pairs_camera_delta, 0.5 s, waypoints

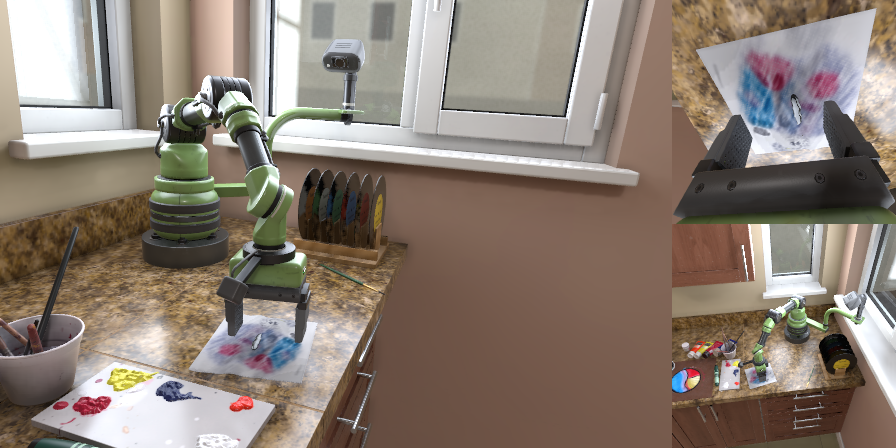R -95 142 607, -6 96 26, -99 -8 8, 82. Camera 332, 6 -96 -26

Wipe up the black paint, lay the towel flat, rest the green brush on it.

position x=+52 y=+7 z=-2 rotation rx=+0.1 ry=+0.2 rz=-1.1 grip=-47
